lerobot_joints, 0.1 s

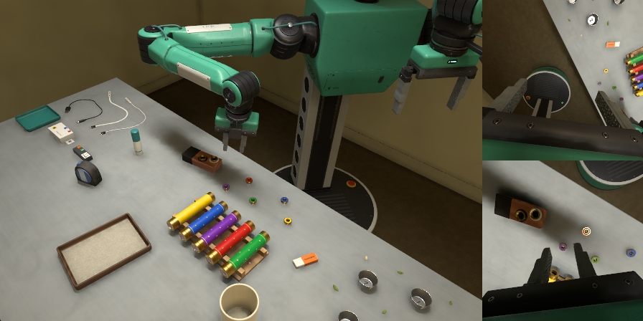R joints 53 90 -50 128 -86 101 -129, 363 -454 137, -16 -7 -99, 21 97 -10, 36. L joints 122 0 -97 63 -58 98 -117, 596 -90 392, 0 0 -100, 0 -100 0, 110. Torso joints 571. Camera 1181 -557 793, -75 11 -65, 14 99 1
{"right_j1.pos": 52.6, "right_j2.pos": 90.3, "right_j3.pos": -50.3, "right_j4.pos": 128.2, "right_j5.pos": -85.9, "right_j6.pos": 101.2, "right_j7.pos": -129.3, "right_grip.pos": 33, "left_j1.pos": 121.8, "left_j2.pos": 0.0, "left_j3.pos": -97.4, "left_j4.pos": 62.9, "left_j5.pos": -58.5, "left_j6.pos": 98.2, "left_j7.pos": -116.8, "left_grip.pos": 100, "t1.pos": 570.8}

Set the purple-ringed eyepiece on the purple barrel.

{"right_j1.pos": 48.7, "right_j2.pos": 92.9, "right_j3.pos": -53.7, "right_j4.pos": 126.2, "right_j5.pos": -91.8, "right_j6.pos": 89.5, "right_j7.pos": -137.0, "right_grip.pos": 33, "left_j1.pos": 121.8, "left_j2.pos": 0.0, "left_j3.pos": -97.4, "left_j4.pos": 62.9, "left_j5.pos": -58.5, "left_j6.pos": 98.2, "left_j7.pos": -116.8, "left_grip.pos": 100, "t1.pos": 570.9}
